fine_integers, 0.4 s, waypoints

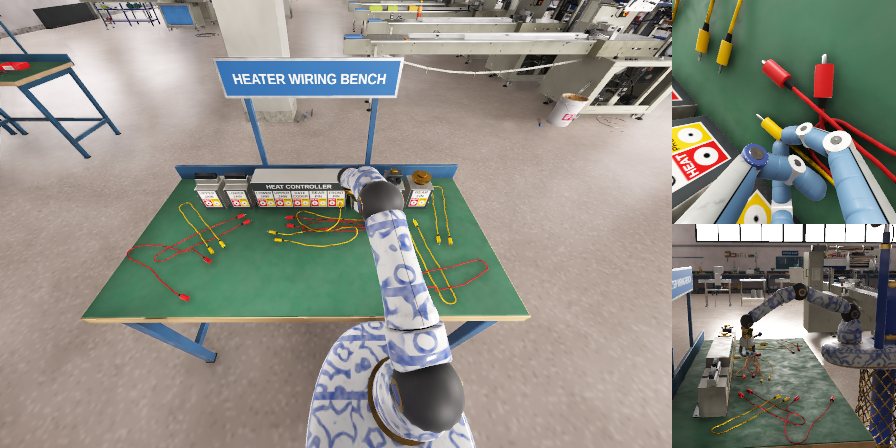R 659 -13 12, 3 -49 -87, -6 87 -49, 14, tips 0 28 100, 7 2 142, -11 2 143. Base. Head 0 49. Camera 18 151 711, 66 0 -75, 0 -100 0
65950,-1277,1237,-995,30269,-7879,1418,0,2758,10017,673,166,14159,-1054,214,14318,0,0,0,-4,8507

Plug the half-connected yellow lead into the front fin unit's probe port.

65913,-1264,3296,-1783,30108,-7845,35,0,2757,10054,-139,-78,13693,-384,226,14034,-6,-1,1,5,8510
